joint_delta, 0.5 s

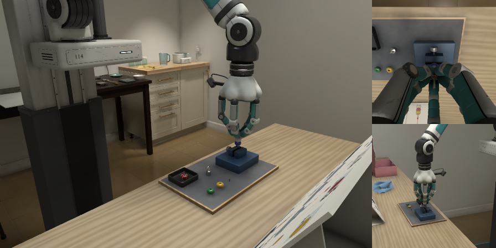R joints -10 50 89 0 42 -19, 645 108 108, 0 0 -100, 87 50 0, 12, tips 0 -13 147, 13 -4 147, 8 12 147, -9 12 146, -14 -4 147. Torso joints 791. Camera 976 -510 368, -60 73 -33, 77 64 -2

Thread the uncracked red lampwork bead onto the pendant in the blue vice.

R500503500500496500488t500502499i496500498m499497499r502498499l503500499
